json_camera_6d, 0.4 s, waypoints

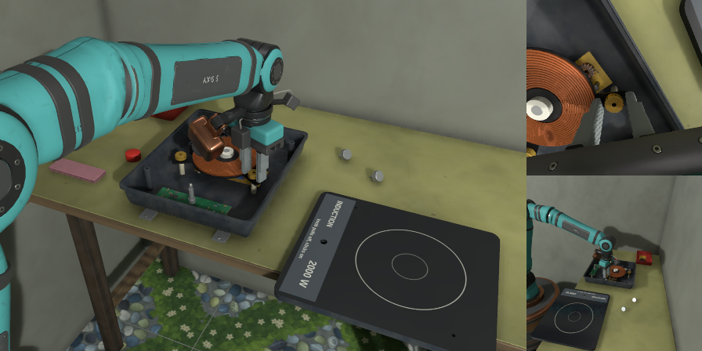R -19 -9 995, -1 80 60, 72 42 -55, 31. Base. Camera 639, 1 -80 -59
{"arm": {"position": [-0.019, -0.009, 0.995], "rotation": [0.690, -0.425, 0.585, 0.723, 0.420, -0.548], "gripper": 0.031}, "base": [0.000, 0.000, 0.000]}

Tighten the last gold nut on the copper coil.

{"arm": {"position": [-0.019, -0.009, 0.995], "rotation": [0.690, -0.425, 0.586, 0.724, 0.419, -0.549], "gripper": 0.000}, "base": [0.000, 0.000, 0.000]}
